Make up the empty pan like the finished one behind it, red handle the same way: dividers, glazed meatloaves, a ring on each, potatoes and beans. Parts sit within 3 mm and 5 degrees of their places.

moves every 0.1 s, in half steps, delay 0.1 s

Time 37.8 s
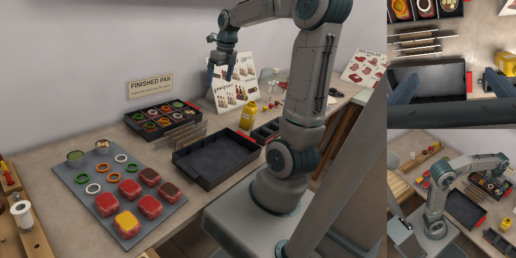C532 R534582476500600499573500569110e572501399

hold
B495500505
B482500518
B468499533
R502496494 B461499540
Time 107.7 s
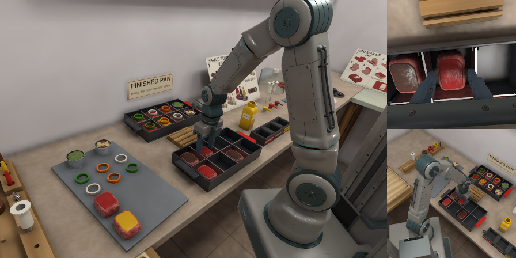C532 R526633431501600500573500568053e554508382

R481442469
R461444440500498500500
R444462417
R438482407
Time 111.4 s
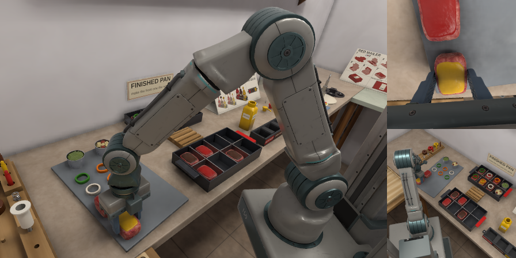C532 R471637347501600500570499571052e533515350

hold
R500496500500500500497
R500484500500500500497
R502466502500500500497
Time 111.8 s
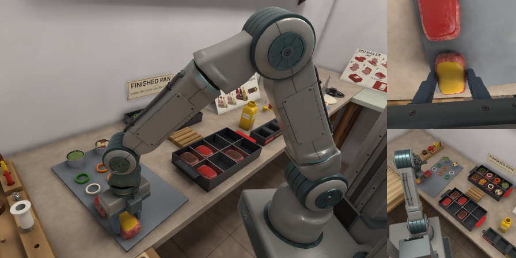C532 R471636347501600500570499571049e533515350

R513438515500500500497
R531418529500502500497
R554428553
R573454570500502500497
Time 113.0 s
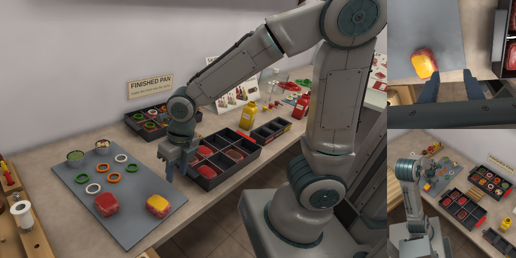C532 R500619375501600499571500570036e564502360

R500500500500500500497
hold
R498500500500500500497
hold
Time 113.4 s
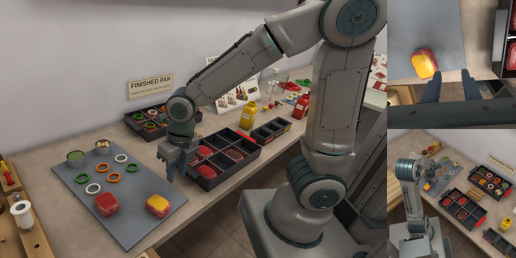C532 R500619375501600499571500570030e564502360

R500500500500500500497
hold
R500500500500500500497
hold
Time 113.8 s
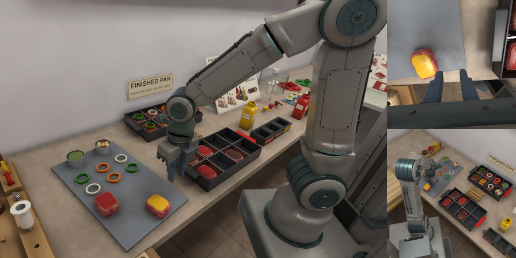C532 R500619375501600499571500570024e564502360

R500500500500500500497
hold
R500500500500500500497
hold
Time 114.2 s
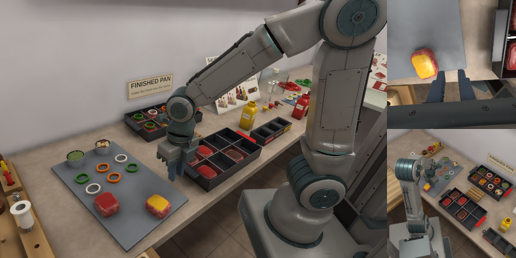C532 R500619375501600499571500570018e564502360

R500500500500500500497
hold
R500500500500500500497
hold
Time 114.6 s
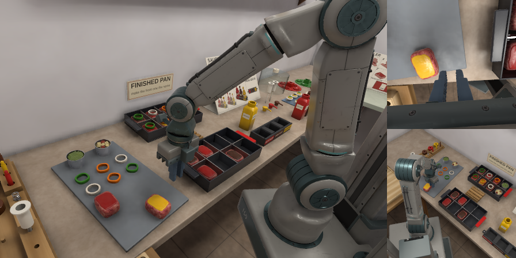C532 R500619375501600499571500570012e564502360

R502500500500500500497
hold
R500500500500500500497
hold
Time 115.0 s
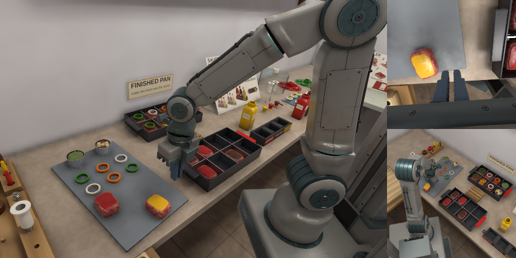C532 R500619375501600499571500570000e564502360

R496502496500498500540
R487510485500492500540
R473518473500486500540
R460524460500478500535
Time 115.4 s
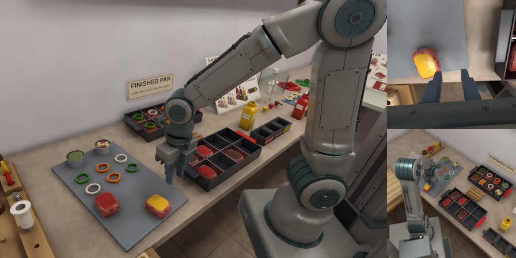C532 R498620373501600499569500573040e562502360

R456526456500476500500
R462524458500480500500
R473518471500486500500
R489508485500492502500
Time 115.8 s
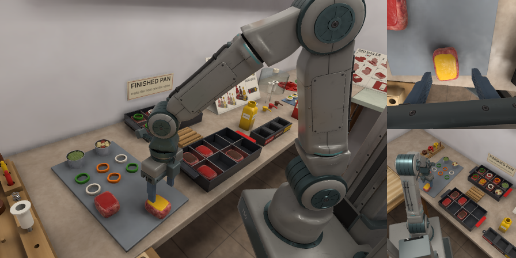C532 R490625365502600500557499582066e553505358

hold
hold
hold
R500520500500500500497
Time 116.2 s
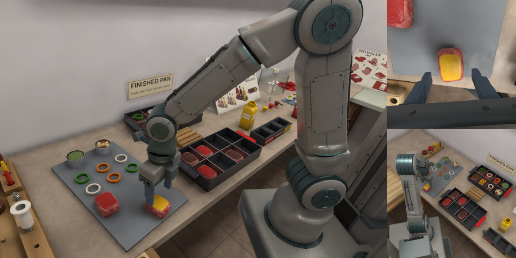C532 R489626364501600500555500583066e552505358

R502542500
R500552500500500500497
R500546500
R502530500500500500497
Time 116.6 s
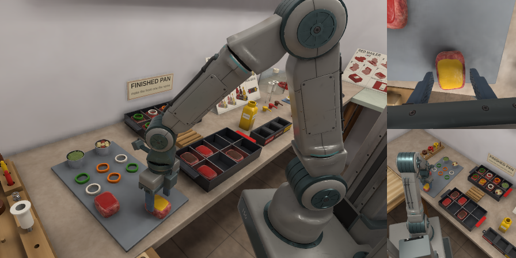C532 R489634364501600500555500583060e547507358

R500516500
hold
R500502500
R500500500500500500497
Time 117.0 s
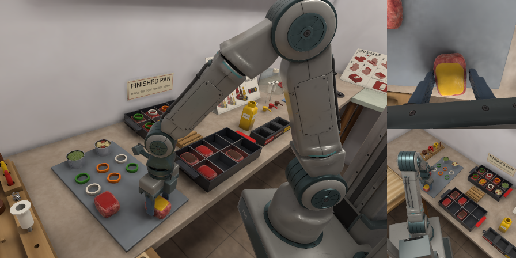C532 R489637364501600500555500583057e543509358

hold
R500500500500500500497
hold
R500500500500500500497
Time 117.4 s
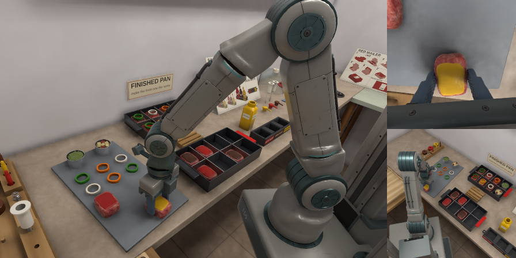C532 R489637364501600500555500583051e543509358

hold
R500498500500500500497
R500484500500500500497
R502466502500502500497
R512440511500504500497
R525424523500506500497
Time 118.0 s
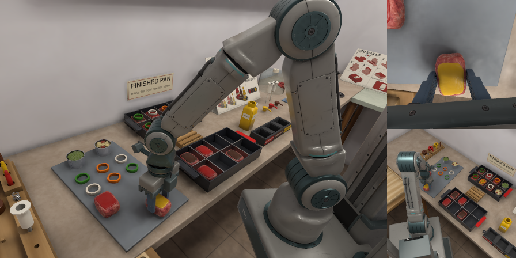C532 R489634364501600500556500583048e546508358

R544430542500508500497
R559452559500508500500
R569474571500508500497
R573490574500508500500
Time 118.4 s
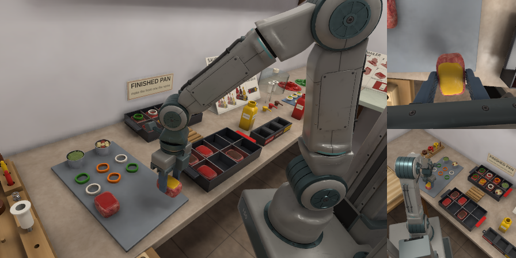C532 R497621371500600500560500580046e561502360

R575498574500508498497
R573500574500508498500
R573498576500510500497
R575498576502510500500
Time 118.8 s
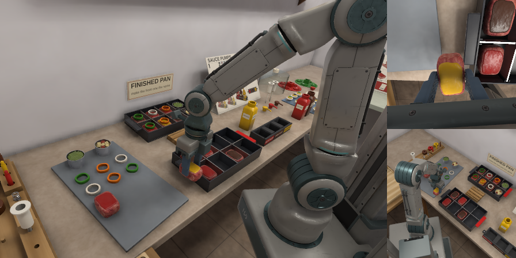C532 R513620387501600499564500577044e571500362

R575500576502508498497
R573502574500508498500
R573504574500508500500
R571508571502508500497
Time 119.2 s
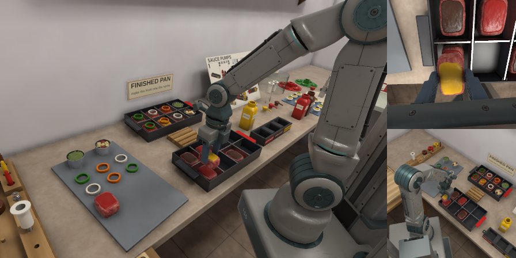C532 R528620402501600499569500572043e578500364

R557518559502506500500
R540526540500506498500
R519518521
R508506506500502498497
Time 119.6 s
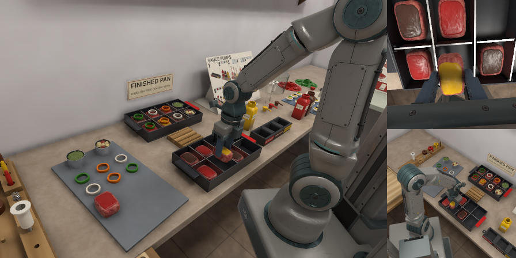C532 R540623414500600499573501569043e576500366

R500500500502500500500
hold
hold
R500514498
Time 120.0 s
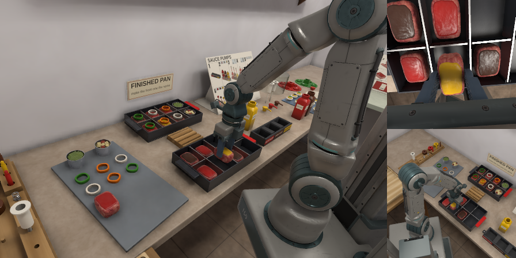C532 R541624415501600500573500568042e576500367

R502530498
R502542498
R500546500
R500542498
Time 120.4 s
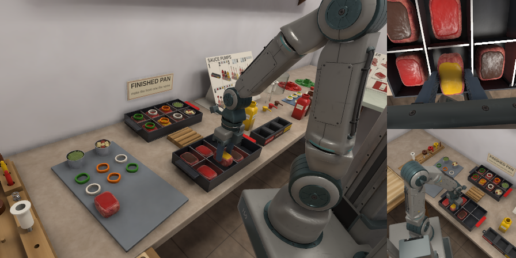C532 R541629415501600500573500568042e571501369

R500534500
R500520500
R500512500
hold
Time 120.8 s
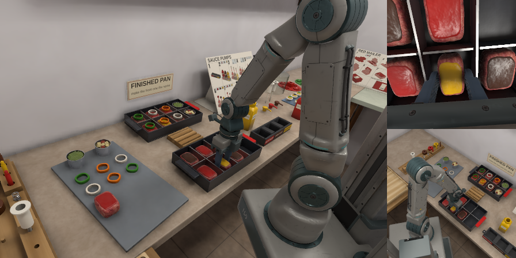C532 R541637414501600500573500568042e564503374

hold
hold
R500500500500500500511
hold
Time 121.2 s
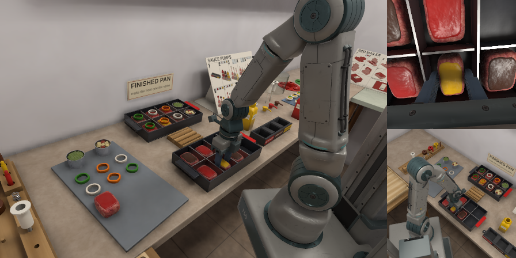C532 R541637414501600500573500568042e563503374

hold
hold
R500492500
R500480500
R502464500
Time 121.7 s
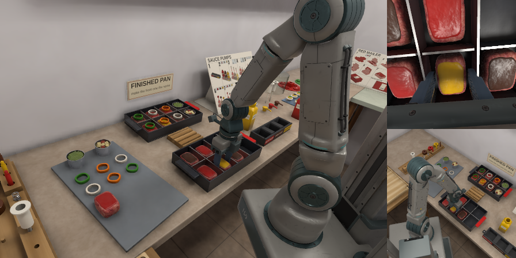C532 R541637414501600500573500568053e563503374

R502450500
R486442491500500500513
R459442474
R432452459498498500500
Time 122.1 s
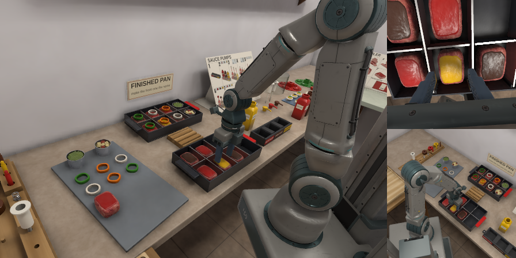C532 R540627414500600500573500568065e573501368

R414472450
R408490446
R407498444500498500500
R407500444
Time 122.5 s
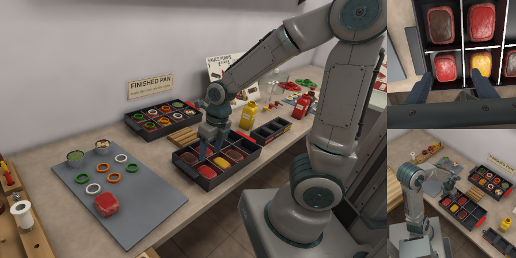C532 R524621404501600499573500569066e573500365

R406500446
R406500446
R409500444
R409500444
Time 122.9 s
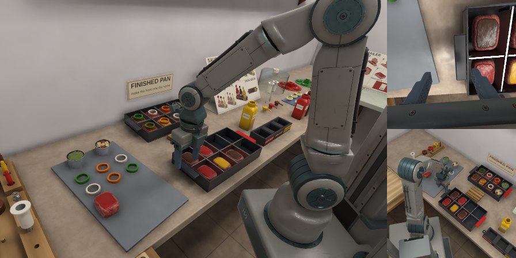C532 R505621393501600500572499569066e562502364

R408500446500498500500
R406500446
R406500446500498502500
R409500444
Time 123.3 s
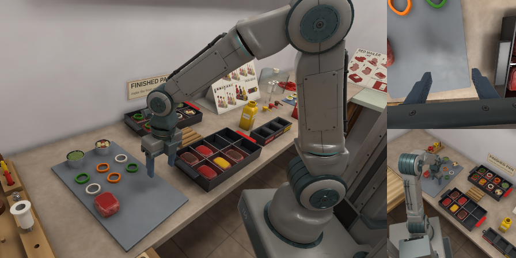C532 R486621382502600500571499570066e550506361

R409500444
R408504446
R408508446500498500500
R420516452
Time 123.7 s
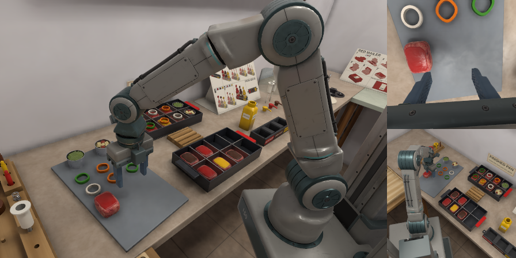C532 R467621370501600500571499570066e538512357

R440526465
R465526480
R486514491
hold
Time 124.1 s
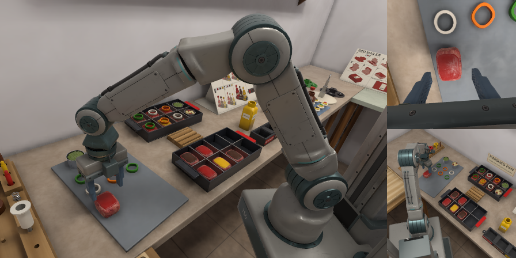C532 R454626362501600500570499571066e527520354

hold
hold
R502522500498500500497
R502542500
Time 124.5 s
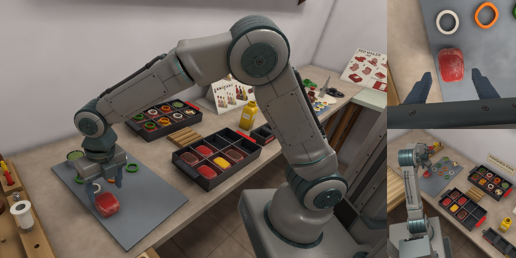C532 R453626362501600500570499571066e527520354

R502552500
R500546500500498500497
R502530500
R500516500500500500497
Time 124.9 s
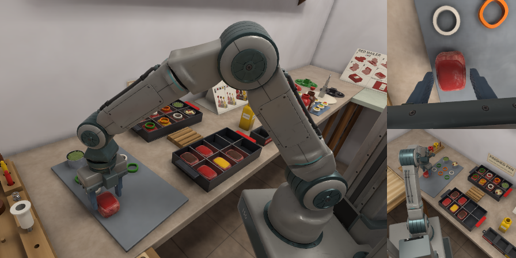C532 R454635362501600499570500571060e523523354

hold
R500502500
R500500500500500500497
hold
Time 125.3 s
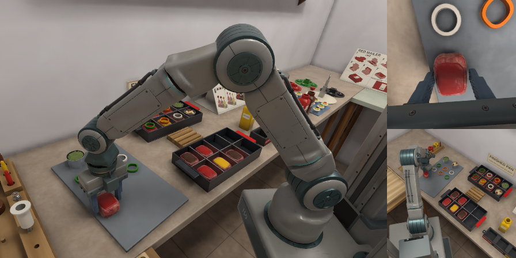C532 R454637362501600499570500571057e522524354

R500500500500500500497
hold
R500500502500500500497
hold
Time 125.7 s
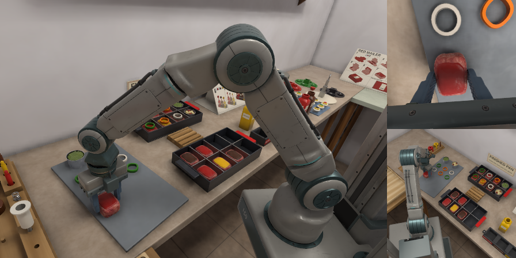C532 R454637362501600499570500571052e522524354

R500498500502500500497
R500484500502500500497
R504466502500500500497
R513436513500500502497
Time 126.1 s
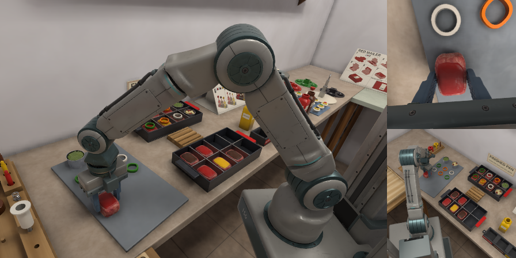C532 R454636362501600500570499571049e522523354

R529418527500500502497
R552428548
R571454569500502498497
R580478580
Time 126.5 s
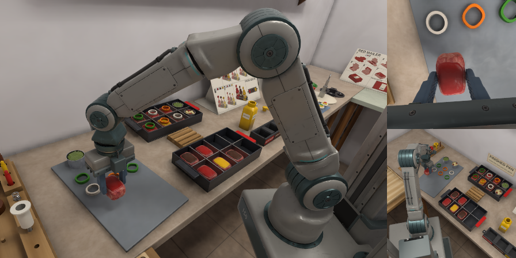C532 R459622367500600500570500571047e532515356

R582490580500502500497
R584498580
R584500582500500500497
R584500582
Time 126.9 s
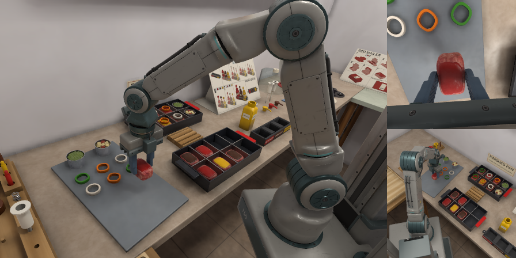C532 R476620384500600500571500570045e544509362

R584500582500502498497
R584498582
R582498582500502500497
R584498582
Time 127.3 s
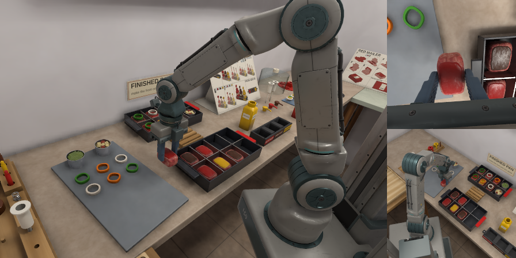C532 R494620401501600499572500570044e553505367

R584500580
R584500580500500498497
R582500582
R584498582500502500500
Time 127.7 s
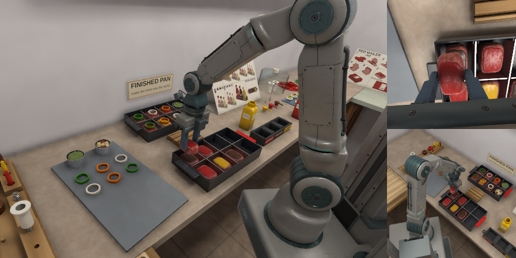C532 R511620417500600499572501570043e559504371

R584500580
R584502580
R580508578502502498497
R567518565
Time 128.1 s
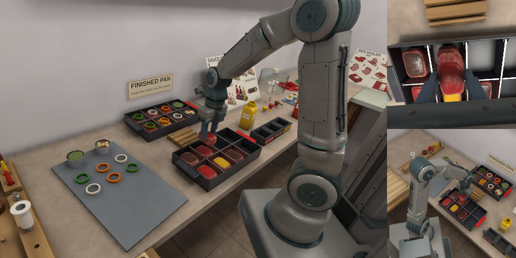C532 R529620434500600498572501569042e562504377

R548526546
R525518525
hold
R500500500
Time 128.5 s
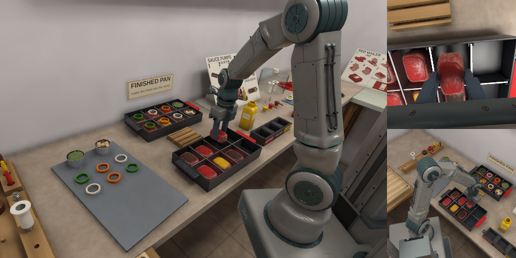C532 R539624444500600499573500568042e561506383

hold
hold
hold
R502516498
